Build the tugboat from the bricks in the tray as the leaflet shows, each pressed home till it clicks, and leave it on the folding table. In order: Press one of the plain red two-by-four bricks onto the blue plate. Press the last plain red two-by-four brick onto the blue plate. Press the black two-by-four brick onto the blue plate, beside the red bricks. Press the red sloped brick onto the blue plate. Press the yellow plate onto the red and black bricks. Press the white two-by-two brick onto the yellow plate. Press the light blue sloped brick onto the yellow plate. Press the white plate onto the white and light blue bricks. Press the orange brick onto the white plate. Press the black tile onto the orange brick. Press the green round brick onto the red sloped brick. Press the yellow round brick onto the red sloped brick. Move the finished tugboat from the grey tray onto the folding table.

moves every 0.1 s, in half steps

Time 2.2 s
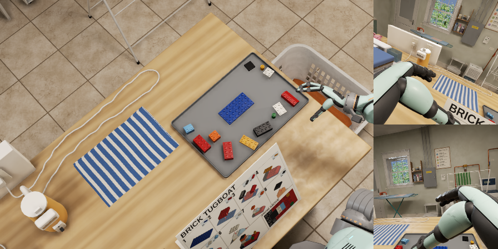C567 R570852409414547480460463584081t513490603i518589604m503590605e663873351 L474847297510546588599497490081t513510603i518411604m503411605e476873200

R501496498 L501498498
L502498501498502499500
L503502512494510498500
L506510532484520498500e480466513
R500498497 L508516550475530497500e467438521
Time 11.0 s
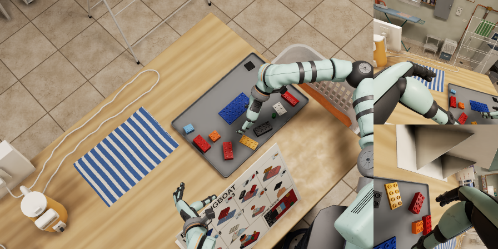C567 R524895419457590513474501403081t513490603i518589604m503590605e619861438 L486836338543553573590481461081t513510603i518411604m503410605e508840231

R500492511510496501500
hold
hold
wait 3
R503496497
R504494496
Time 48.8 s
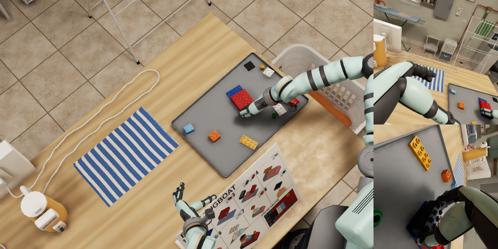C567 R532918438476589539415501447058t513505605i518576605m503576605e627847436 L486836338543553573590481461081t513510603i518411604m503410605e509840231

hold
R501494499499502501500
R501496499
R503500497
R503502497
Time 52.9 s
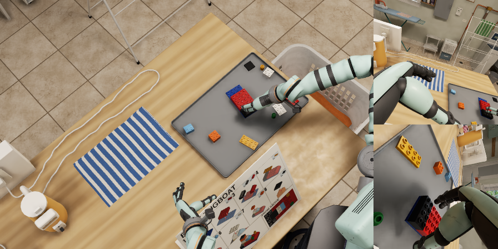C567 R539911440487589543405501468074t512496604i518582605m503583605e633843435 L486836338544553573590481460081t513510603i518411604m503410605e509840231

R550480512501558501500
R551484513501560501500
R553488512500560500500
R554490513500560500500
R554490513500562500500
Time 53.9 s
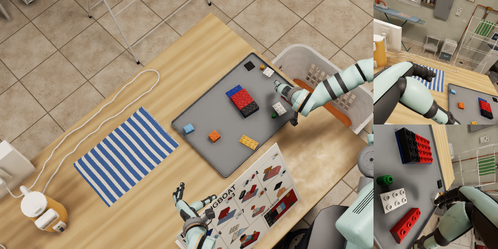C567 R567909448532588534427500569073t513496604i517582605m503583605e638839433 L486836338543553573590481461081t513510603i518411604m503410605e509840231

R518528504500520500500
R508518500
hold
hold
hold
hold
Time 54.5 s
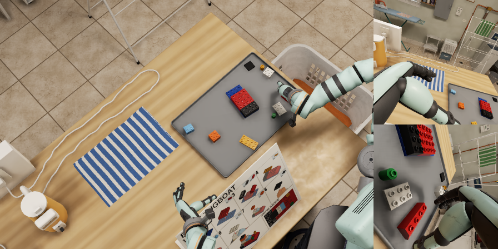C567 R569913448534588532431500573073t513496604i517582605m503583605e636841434 L486836338543553573590481460081t513510603i518411604m503410605e509840231

R501512499500502500500
R500524497
R500528497
R501526499
R501520499
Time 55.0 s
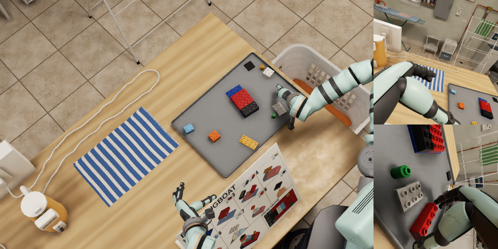C567 R569920448534588532432500573073t513496604i517582605m503583605e634844435 L486836338543553573590481461081t513510603i518411604m503410605e509840231

R501514499
hold
R501500496
hold
R501496499t500507500i500495500m500494500
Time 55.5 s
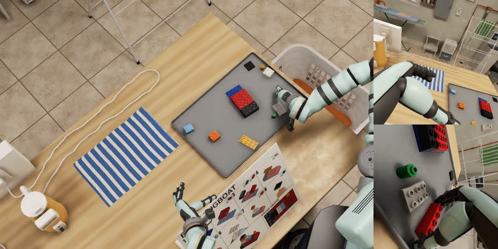C567 R569922448534588532432500573073t513496604i517582605m503582605e633846435 L486836338543553573590481461081t513510603i518411604m503410605e509840231

Rt500513500i500489500m500489500
Rt500513500i500489500m500488500
Rt500503500i501500500m500499500
Rt500510501i500497501m500499500
Rt501519500i500492501m500497500
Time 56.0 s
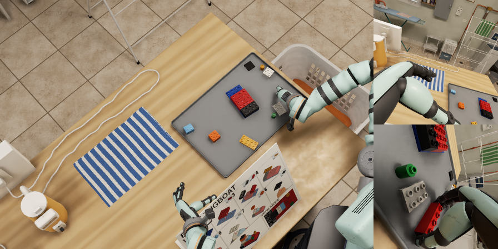C567 R569922448534588532432500573060t513504604i518576606m503577605e633846435 L486836338543553573590481460081t513510603i518411604m503410605e509840231

Rt501522499i500487500m500494500
Rm501493499
Ri500485499m501491499
hold
Rm500492499
hold
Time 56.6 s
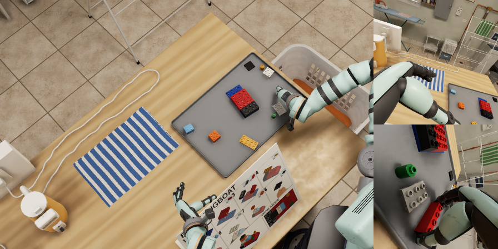C567 R569922448534588532432500573058t513505605i518575605m504576605e633846435 L486836338543553573590481460081t513510603i518411604m503410605e509840231

hold
R501474499
R496452499500496500500
R480448500501484499500
R462454505501468499500
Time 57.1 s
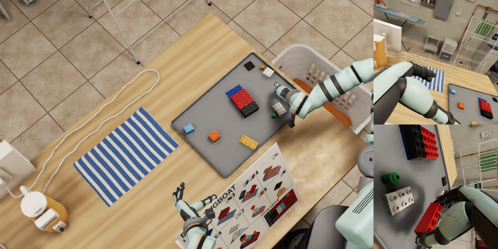C567 R565913449532588535426500567058t513505605i518575605m504576605e635842434 L486836338543553573590481460081t513510603i518411604m503410605e509840231

R446466510500454500500
R437476511499446501500
R431484514499440501500
R428488514501438501500
R428490514500436503500e479506505
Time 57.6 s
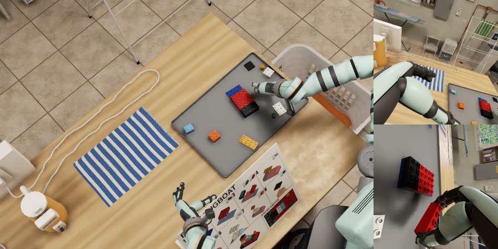C567 R546909453510588546402501519058t513505605i518575605m504576605e634842434 L486836338543553573590481461081t513510603i518411604m503410605e509840231

R428492514499436501500
R428492514500436500500
R428496514500438503500
R432502516500442503500
R439508514500450503500
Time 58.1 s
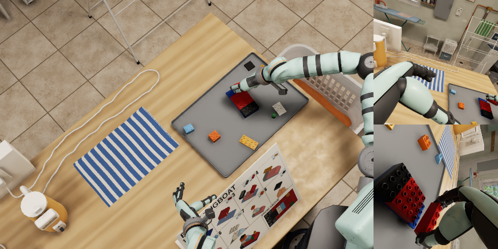C567 R525909458483589543408501462058t513505605i518575605m504576605e624847436 L486836338543553573590481461081t513510603i518411604m503410605e509840231

R455522509500462503500
R472534503501472501500
R489534500
R499526499501496501500
R503512497
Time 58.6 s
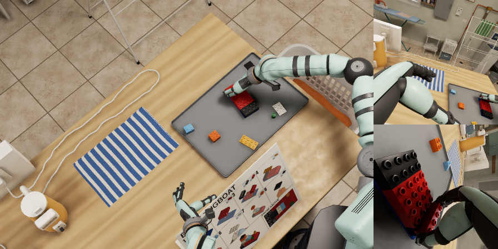C567 R519917459475589539415500447058t513505605i518575605m504576605e616856437 L486836338543553573590481461081t513510603i518411604m503410605e509840231

R501500496
hold
hold
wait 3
R503494497t502521498i499487500m500493500
hold
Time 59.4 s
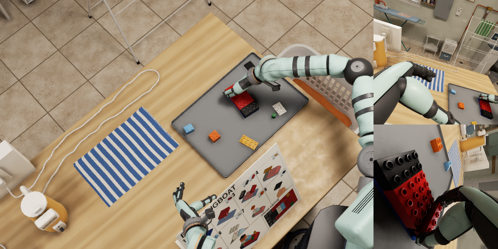C567 R519917459475588539415500447058t513505605i518575605m504576605e616856437 L486836338543553573590481460081t513510603i518411604m503410605e509840231

hold
hold
R503502494501500499500
R505506491
R507504493
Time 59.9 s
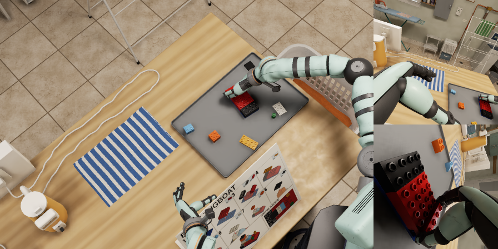C567 R520918458476588540415501447058t514505605i517576605m503576605e616856437 L486836338543553573590481461081t513510603i518411604m503410605e509840231

R504500496
R503500497500500497500
R501502496
hold
hold
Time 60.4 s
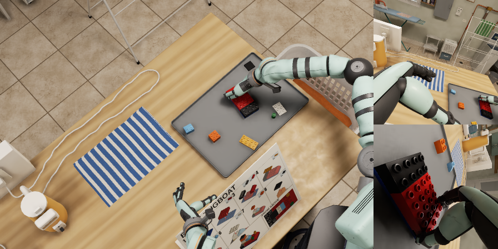C567 R520919458477589540415502447058t513505605i517576605m503576605e616856437 L486836338543553573590481460081t513510603i518411604m503410605e509840231

R501498499
Rt500520498i500486500
Rt500525496i500483499m500491499
R501502499499500501500t502538491i500474497m501486498
R500506500497500500500t502540490i500472497m501485498
R500510500t503542489i499471496m501484498
R499514501499500499500
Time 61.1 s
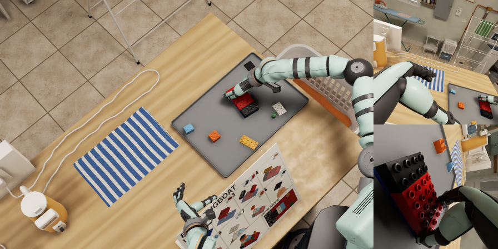C567 R520920458476589539415501447057t513506605i517575605m504576605e616857437 L486836337543553573590481460081t513510603i518411604m503410605e509840231

R499518501
R499522501
R497522503t504540489i501472496
R499520504t504539490i501475497m500486498
Rt504538491
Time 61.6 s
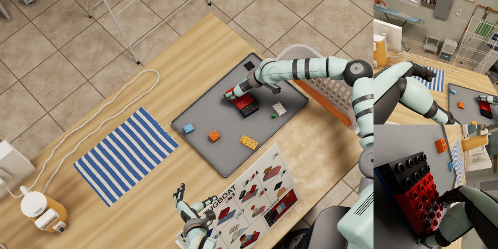C567 R520921457476589539415501447057t511505604i517574605m503575605e615858437 L486836337543552573590481460081t513510603i518411604m503410605e508840232

Rt504536493i500477498m501488499
Rt504534494i500479498
Rt503532494i500480498m501489499
Rt503531495i500481498m501490499
hold
R500512503t502523498i500486500m500492500
R500502500t501508500i500495500m500497500
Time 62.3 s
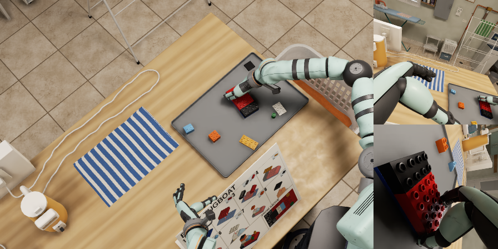C567 R520921457477589539415501447058t511504604i517575605m503575605e615858437 L486836337543552573590481460081t513510603i518411604m503410605e508840232

R501494499t500499500i500501500m500501500
R501492499t500499500i500501500m500501500
R503492497t500499500i500502500m500502500
Rt500499500i500502500m500502500
R504488496t500495499i500506500m500505500
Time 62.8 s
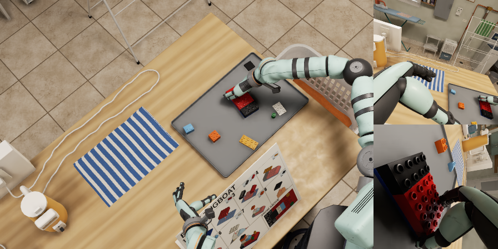C567 R520921457477589538415501447064t511501604i517578605m503578605e616857437 L486836338543553573590481461081t513510603i518411604m503410605e509840231

R503462497t501493500i500507500m500507500e499478499
R500440497t501495500i501505500m500504500e499470499
R500454497t501499501i501500500m500501500e501484499
Ri501497500m501498500
Rt501502500
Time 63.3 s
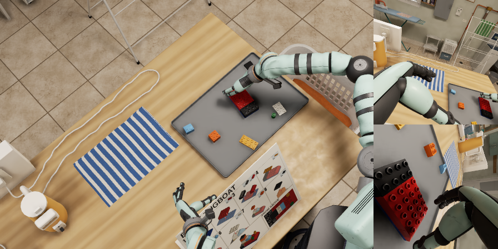C567 R520912457477589538415501447072t512496604i518581605m503582605e617852437 L486836338543553573590481460081t513510603i518411604m503410605e509840231

Ri500499500
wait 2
Rm500499500
Rt500498500i498503500m499490499
Rt500495500i497505499m500467485
Rt500493500i496507499m501460469
Rt500494499i496505499m502468460
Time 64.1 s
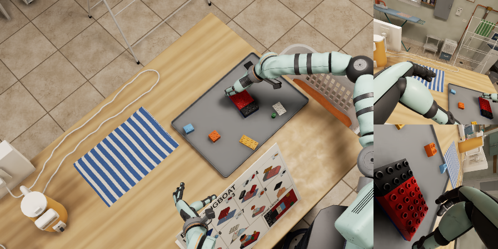C567 R520912457477589538415501447063t513493604i515586605m504551592e617852437 L486836338543553573590481461081t513510603i518411604m503410605e509840231

Ri498503499
hold
hold
hold
hold
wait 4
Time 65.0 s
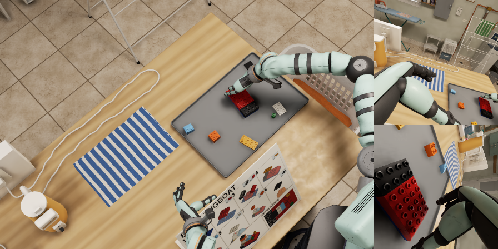C567 R520912457477589538415501447059t513490603i513585605m505537563e617852437 L486836338543553573590481461081t513510603i518411604m503410605e509840231

R504478484500498500500t500503501i500499500
R508462469499494501500t500509499i499494498
R513466443499486504500t500514495i499489491
R517478419499480504500t500515489i500491490
R518490409491478497500t500512488i500491487
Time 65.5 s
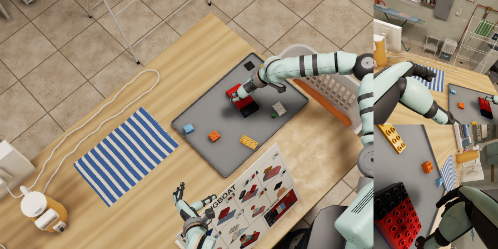C567 R522906446471589535421499439039t513503599i512573599m505537563e622848437 L486836338544553573590481460081t513510603i518411604m503410605e509840231

R518500406486476489500t500508493i500495495
R516504408483476483500t500506499i501493498m500500498
R515506406480478481500t500499499i500500498m500500499
R514510411477478475500t500502498i500498498
R512514418477478469500m500500501
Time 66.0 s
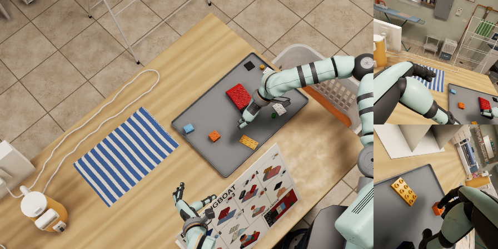C567 R527908420481597514435499424029t513510592i513568592m505537562e619849437 L486836338544553573590481460081t513510603i518411604m503410605e508840231

R510518429480482469500t500507498i501494498m500500499e450518500
R507524446482488475500t500501499i500499499m500500501e450514497
R505528466488492483500e466518498
R504528482494496492500i500502501m500500501
R503518491
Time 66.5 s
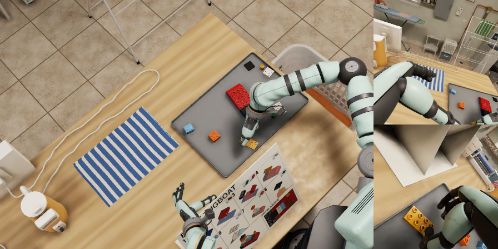C567 R529916407500600500444500417025t513513590i513566591m505537563e610854436 L486836338544553573590481461081t513510603i518411604m503410605e508840231

hold
hold
hold
R501516499
R503532500
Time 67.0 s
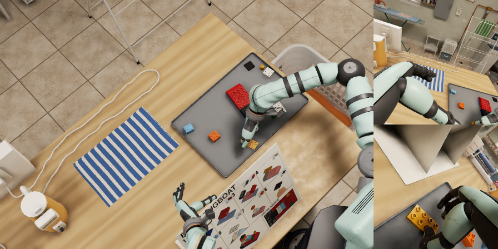C567 R529920407500600500444500417026t513513590i513566592m505537563e609855436 L486836338543553573590481461081t513510603i518411604m503410605e509840231

R503532500
R501528499
R501520499
R501514499
hold
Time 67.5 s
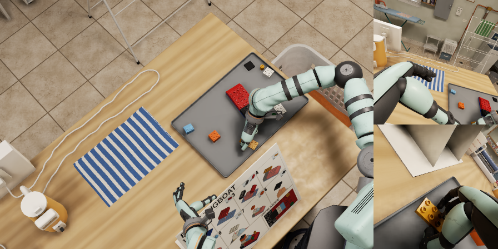C567 R529926407500600499444500417026t513513590i514565591m505537563e608859436 L486836338543553573590481460081t513510603i518411604m503410605e508840231

R501502499
R501502499t501504500i500495500
hold
hold
Ri500496501
Rt500502500i500496501
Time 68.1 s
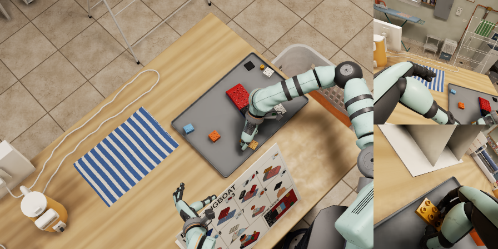C567 R529926407500600500444500417019t514516590i514560591m505537563e608859436 L486836338543553573590481460081t513510603i518411604m503410605e508840231

Ri500496501
Rt500503501i500496501
Rt500502500i500497500m500500499
Rt501506499i501494498m500500497
Rt501509497i502491496
Rm500500497
Rt501510498i502490497m500500497
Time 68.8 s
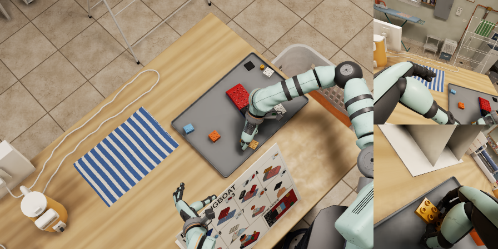C567 R529926407500600500444500417016t514518590i515558591m505537559e608859436 L486836338543553573590481460081t513510603i518411604m503410605e508840231

hold
Rm500500497
hold
R503498497
R503492497t501509497i501489496m500500498
R501482499
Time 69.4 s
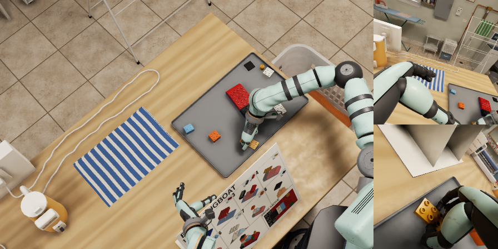C567 R529926407500600500444500417016t514519591i515558591m505537556e608858436 L486836338544553573590481460081t513510603i518411604m503410605e508840231

R501468499
R502462507503502506500m500501498
R503460523509506514500
R504462542513514521500
R503464564513522527500
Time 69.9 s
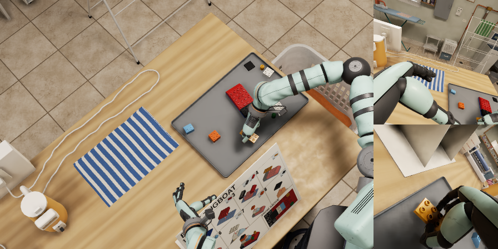C567 R529917413491599506439499421017t515519591i514558591m505538553e615853437 L486836338544553573590481460081t513510603i518411604m503410605e508840231

R500470581510526521500
R498474592504528510500
R495480595496530496500e497494500
R495488589486528483500e472506501
R494498572481522479500e459512499
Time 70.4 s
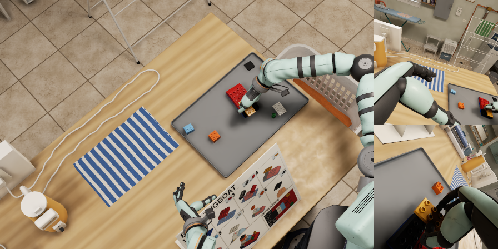C567 R528911438490599508420497440017t515519591i514558591m505538553e619851437 L486836338543553573590481461081t513510603i518411604m503410605e509840231

R495510551484516482500e456520500
R498518531490510487500
R502524510
R501518499
R503506497501500499500
